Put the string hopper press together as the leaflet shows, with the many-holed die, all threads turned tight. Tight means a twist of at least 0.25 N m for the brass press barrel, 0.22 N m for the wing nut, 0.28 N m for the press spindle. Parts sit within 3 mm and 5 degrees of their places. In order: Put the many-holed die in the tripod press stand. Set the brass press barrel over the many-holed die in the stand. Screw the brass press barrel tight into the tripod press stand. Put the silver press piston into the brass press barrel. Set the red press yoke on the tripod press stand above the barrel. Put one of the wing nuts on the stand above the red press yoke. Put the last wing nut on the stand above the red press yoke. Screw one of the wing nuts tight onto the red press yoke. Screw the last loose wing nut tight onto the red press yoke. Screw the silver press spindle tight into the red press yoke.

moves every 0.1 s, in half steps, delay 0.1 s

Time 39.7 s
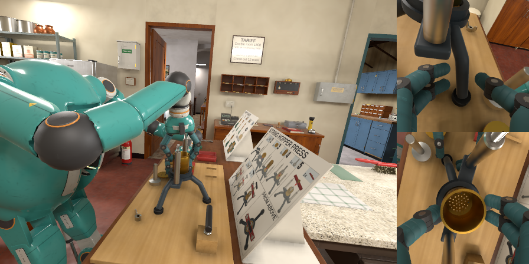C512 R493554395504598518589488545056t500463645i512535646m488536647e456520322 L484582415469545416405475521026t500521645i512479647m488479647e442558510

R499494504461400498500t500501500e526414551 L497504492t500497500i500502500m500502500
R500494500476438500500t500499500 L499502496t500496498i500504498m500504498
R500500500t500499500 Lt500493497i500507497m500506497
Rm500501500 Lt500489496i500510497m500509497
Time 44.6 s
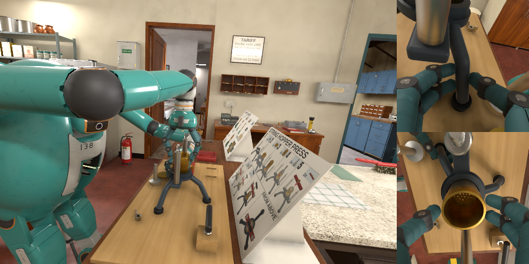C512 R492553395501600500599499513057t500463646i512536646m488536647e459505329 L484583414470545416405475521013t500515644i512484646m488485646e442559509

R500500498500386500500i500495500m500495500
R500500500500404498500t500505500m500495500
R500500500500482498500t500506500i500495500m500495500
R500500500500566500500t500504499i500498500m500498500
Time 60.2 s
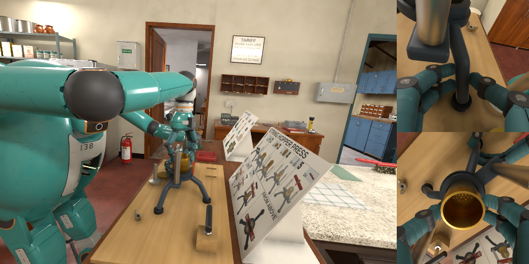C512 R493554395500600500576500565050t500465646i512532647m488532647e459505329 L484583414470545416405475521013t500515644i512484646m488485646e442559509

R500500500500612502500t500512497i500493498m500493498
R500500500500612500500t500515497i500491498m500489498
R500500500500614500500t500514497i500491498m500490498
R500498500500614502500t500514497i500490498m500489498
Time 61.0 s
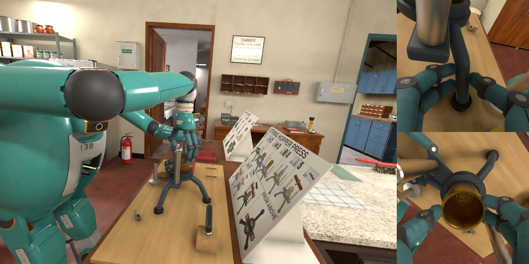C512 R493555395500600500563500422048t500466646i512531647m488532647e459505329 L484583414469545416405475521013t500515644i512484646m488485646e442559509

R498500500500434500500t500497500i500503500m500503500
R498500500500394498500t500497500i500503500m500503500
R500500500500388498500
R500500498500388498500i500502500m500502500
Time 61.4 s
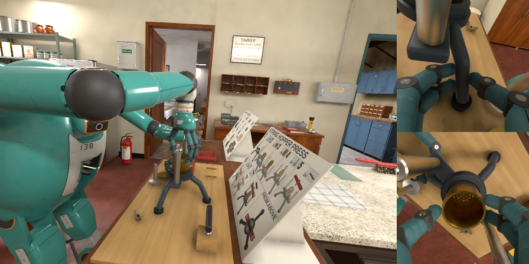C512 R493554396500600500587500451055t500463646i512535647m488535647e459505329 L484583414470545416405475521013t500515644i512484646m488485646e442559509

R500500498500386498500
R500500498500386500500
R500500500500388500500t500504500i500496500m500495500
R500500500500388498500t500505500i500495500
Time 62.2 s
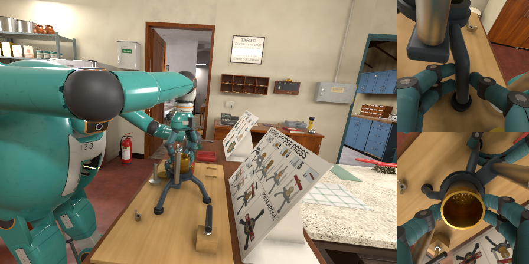C512 R493554395500600501570500571050t500465646i512532647m488532647e459505328 L484583414470545416405475521013t500515644i512484646m488485646e442559509

R500500500500614502500t500514497i500492498m500491498
R500500500500612500500t500514497i500491498m500489498
R500500500500614500500t500514497i500491498
R500500500500614502500i500491498m500489497
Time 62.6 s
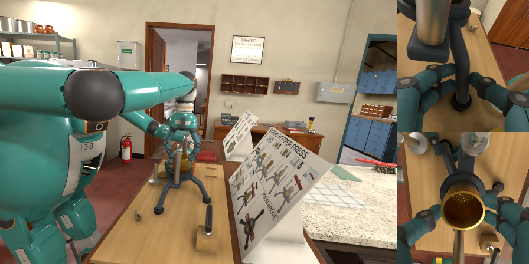C512 R493555395500600500599500487047t500467645i512531646m488532647e459505329 L484583414470545416405475521013t500515644i512484646m488485646e442559509

R500500500500614502500
R500500498500616502500m500488497e500506502
R500498500500608502500
R498500500500568502500
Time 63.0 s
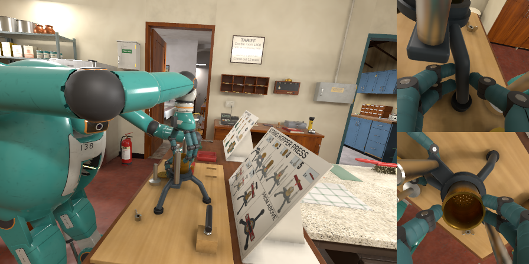C512 R493555396500600500556500417047t500467645i512530646m488532646e459506329 L484583414469545416405475521013t500515644i512484646m488485646e442559509

hold
R496500501500506500500
R496500499
hold
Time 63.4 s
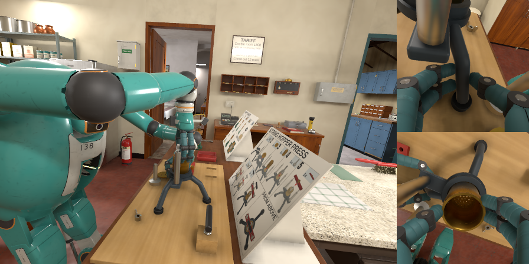C512 R493554396501600500538500408047t500467645i512530646m488532646e459506329 L484583414469545416405475521013t500515644i512485646m488485646e442559509

R496500499500500502500t500510498i500494499m500491499 Lt500493498i500507498m500506498
R496498499500492502500t500503500i500498500m500497500 L500498502t500498499i500502499m500502499
R496494501500482500500t500499500i500501500m500501500 L501496506t500501500i500499500m500499500
R496478499500464500500t500498500i500502500m500502500 L505490517t500502500i500498500m500498500
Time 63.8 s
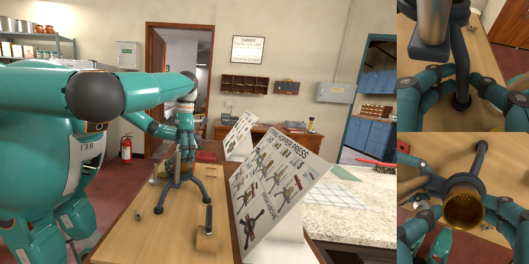C512 R493554396500600501544500410049t500466646i512531646m488533647e459506329 L484583414469545416405475521016t500516645i512483646m488484646e442559509

R490458502500452498500t500501500i500499500m500499500 L509482531t500503500i500497500m500497500
R463448520506468489500t500501500i500500501m500499500 L512478541t500504500i500496500m500495500
R429454538515488479500t500505499i500497500m500496500 L515478542502498502500t500504500
R408482547522498474500t500501500i500501500m500499500 L510472539517488505500t500508500i500493500m500492500
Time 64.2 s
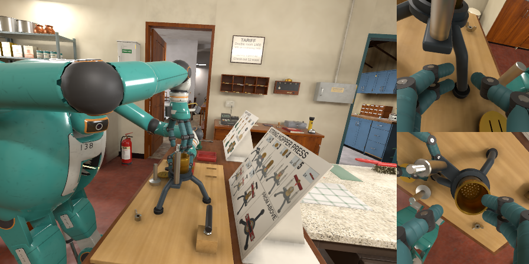C512 R485544400508599506564500423048t500467645i512531647m488532647e458501326 L487578423470545416405475520023t500520645i512480647m488480646e442555514

R399520550526500472500 L505470534532478511500
R401550550528500469500 L505478532536470512500
R410566547526498472500 L505488530536468512500
R436564532519498481500 L505492530534466511500
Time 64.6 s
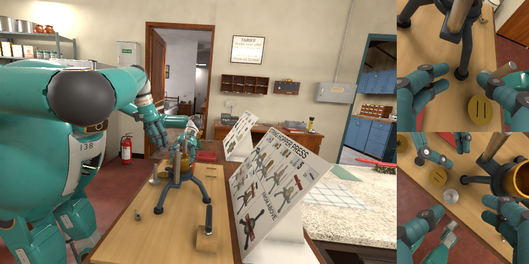C512 R465553411531592525564499423048t500467646i512532647m488532647e457509323 L489574430482564425406465493035t500526645i512474647m488474646e442545522

R466554517513500490500 L504494528532464509500
R487532506 L504496526532462507500
L504496524529460506500
R500500500500500500500 L504496524527458504500
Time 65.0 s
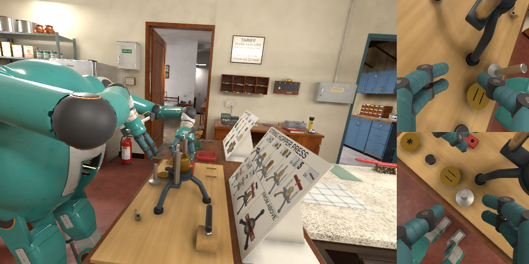C512 R461560414536589530564500423048t500467646i512532647m488532647e457516324 L490573435496578438414466463036t500527645i512474647m488474646e442537527

L502498524525458502500
L502500526522458501500
L502498524522456499500
R500500500 L504500524520454497500
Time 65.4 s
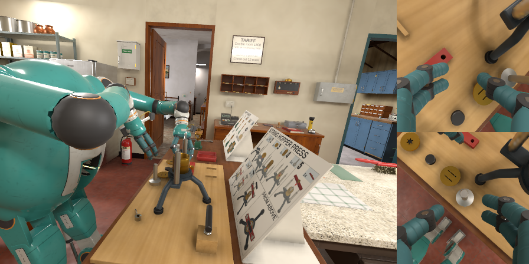C512 R461560414536589530564500423048t500467646i512532647m488532647e457516324 L491573441513588454431475432036t500527645i512474647m488474646e441530530

L504500524517454493500
L504500526517454491500
L502502528515454490500
L505502532512454486500
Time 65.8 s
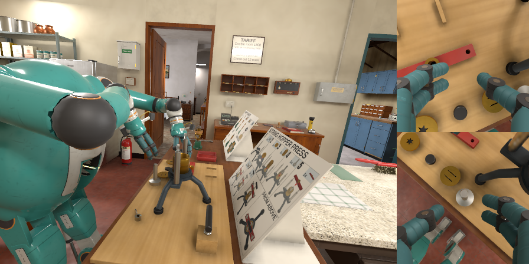C512 R461560414536589530564500423048t500467646i512532647m488532647e457516324 L493573447531591474459489410036t500527645i512474647m488474646e442528530

L505502534510456484500
L505502530506464487500
L504502526505474491500
L502500514503486495500
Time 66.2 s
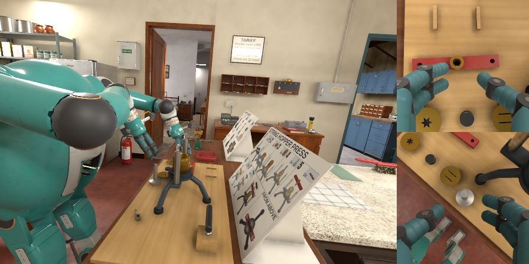C512 R461560414536589530564500423048t500467646i512532647m488532647e457516324 L494574455547588492489497401036t500527645i512474647m488474646e441529530

L501500504
hold
hold
R509516509t500505500i500492500m500495500
R521532517i500490500
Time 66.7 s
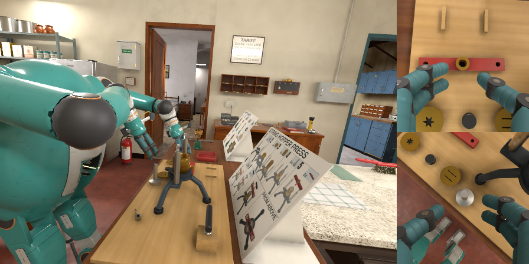C512 R461560414536589530564500423048t500467646i512532647m488532647e457516324 L494574456547588494490498400036t500527645i512474647m488474646e441529530

R523540519t500505500i500495500m500495500
R521542517t500505500i500495500m500495500
R514540512t500505500i500495500m500495500
R505536505t500505500m500495500
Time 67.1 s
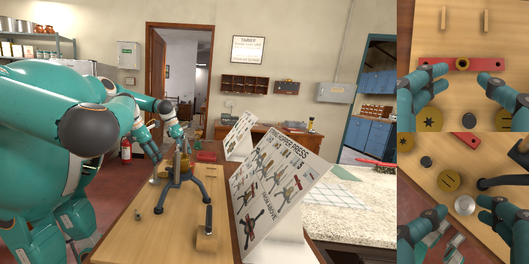C512 R465569418535589529564500423036t500473646i512524647m488526647e457521327 L494574456547588494490498400036t500527645i512474647m488474646e441529530

R500528502t500505500i500495500m500495500
R500520500t500505500i500495500m500495500
Rt500505500i500495500m500495500
Rt500505500i500495500m500495500
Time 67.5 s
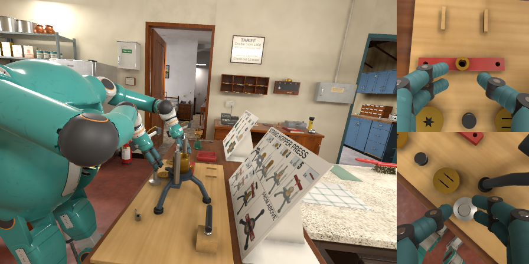C512 R466575418536589530564500423022t500480646i512518647m488520647e456525327 L494574456547588494490498400036t500527645i512474647m488474646e441529530

R500500500t500505500i500495500m500495500
Rt500505500i500495500m500495500
Rt500505500i500495500m500495500
Rt500505500i500495500m500495500
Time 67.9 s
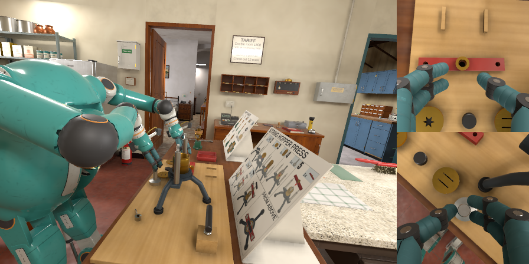C512 R466575418536589530564500423012t500485646i512513647m488515647e456525327 L494574456547588494490498400036t500527645i512474647m488474646e441529530

Rt500500499i500499500m500495500
Rt500507497i500495498m500495498
Rt500514493i500489495m500490495
Rt500518492i500488494m500488494
Rt500513494i500491496m500491496
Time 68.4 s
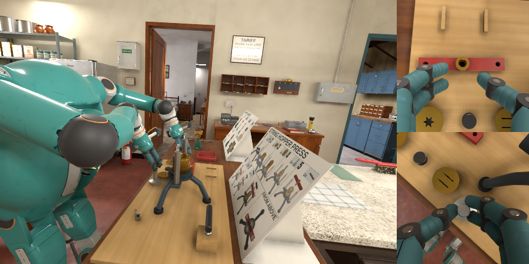C512 R466575418536589529564500423006t500487645i512510646m488512646e456525327 L494574456547588494490498400036t500527645i512474647m488474646e441529530

Ri500491496m500490496
L502502500500500502500
R500494500 L510510498504500515500
R500480500500498500500 L518520497507498531500
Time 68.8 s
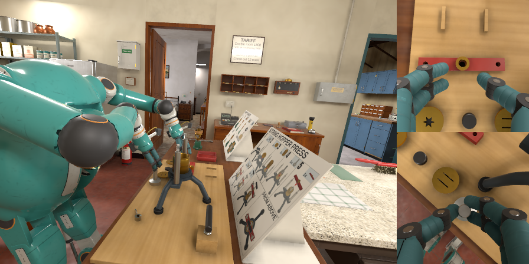C512 R466575418536589529564500423006t500488645i512510646m488512646e456525327 L495574456546589494490498400036t500527645i512474647m488474646e441529530

R504442497500492500500 L526526496511498543500
R507404495500486500500 L528530496511500547500
R511388490498482500500t500514494i500489496m500488495 L523532494509500543500
R516388483498478500500t500516493i500488495m500487495 L520534497508498535500
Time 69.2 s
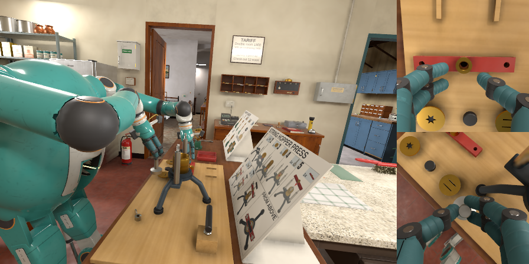C512 R467560418533589532569500428006t500488645i512510646m488512646e457517325 L499580455515599502491503400036t500527645i512474647m488474646e451530520

R525392478500476500500t500518492i500487494m500485494 L512534498505498521500
R536396470500474500500i500487494 L506530497504500510500t500497500i500504500m500503500
R548408458500474500500m500484493 L502524500t500489500i500512500m500511500
R561424448500474500500t500516492 L500514502
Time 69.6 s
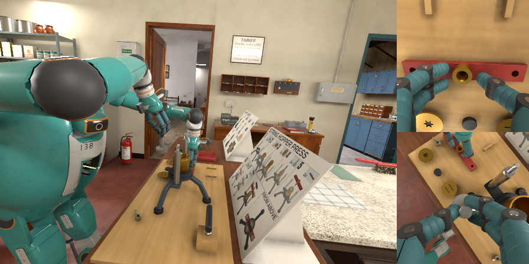C512 R475534410526589538583500444004t500490645i512509646m488513647e454501316 L501588454500600506490506401029t500524645i512478647m488477646e456533512

R573450438502476500500 L498510502t500490501i500511500m500511500
R578476433502480498500 Lt500499500i500501499m500501500
R564504445500486498500 Lt500493497i500507497m500504498
R541522465500492498500 Lt500487493i500512494m500510495
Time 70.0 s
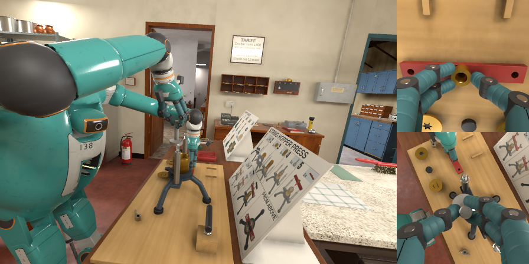C512 R489529397519589542590501457004t500489645i512509646m488513647e449502308 L501588454501600505490505401019t500518645i512482647m488483647e456533512

R520518485 Lt500484493i500515494m500512495
Lt500484493i500516494m500513495
Lt500484494m500512496
L500506502
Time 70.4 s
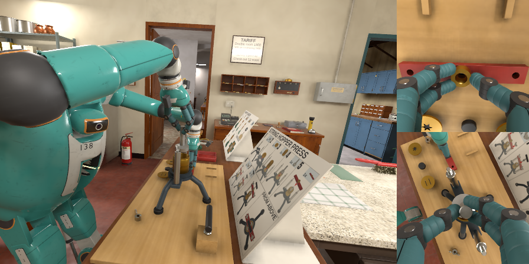C512 R492531395519588542591500458004t500489645i512509646m488513647e449503307 L501588454501600505490505401016t500517644i512483646m488484646e456533512

Li500515495
hold
hold
R500498502
hold
R502500502
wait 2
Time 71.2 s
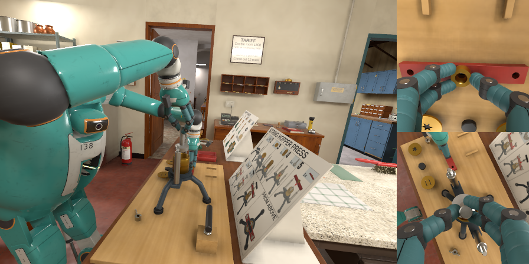C512 R492531395520589542591500458004t500489645i512509646m488513647e449503307 L501588454501600505490505401016t500517644i512483646m488484646e456533512

R502506502486500502500m500483492
R503512504474500502500
R503512506480500501500
R500514502490500502500
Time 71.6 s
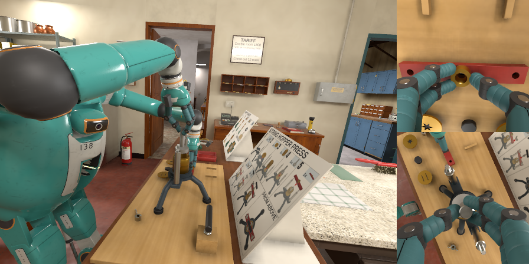C512 R492533395519593532591496458004t500489645i512509646m488513647e452500312 L501588454501600505490505401016t500517644i512483646m488484646e456533512

R500512500
R502510500
R502512502
R500514502
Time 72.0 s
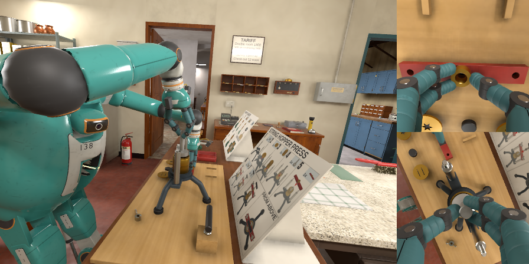C512 R492535395518594529591496458004t500489645i512509646m488513647e452501312 L501588454501600505490505401016t500517644i512483646m488484646e456533512

hold
R500502500
hold
hold
R500514500
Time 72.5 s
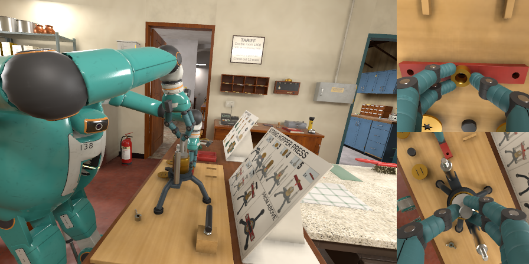C512 R492537396518594529591496459004t500489645i512509646m488512647e452502312 L501588454501600505490505401016t500517644i512483646m488484646e456533512

R500528500
R500538500
R500540500500500498500
R500542500 L500500502
